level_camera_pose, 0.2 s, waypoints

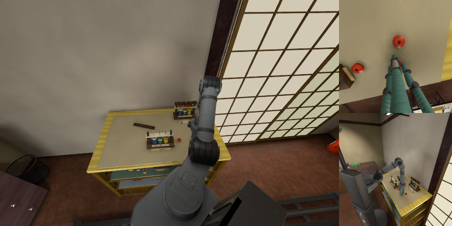R 198 838 549, 0 100 0, 82 0 58, 33. Base. Camera 866, 0 70 71, 100 0 0
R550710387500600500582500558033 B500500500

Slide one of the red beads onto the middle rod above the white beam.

R550710387500600500582500558000
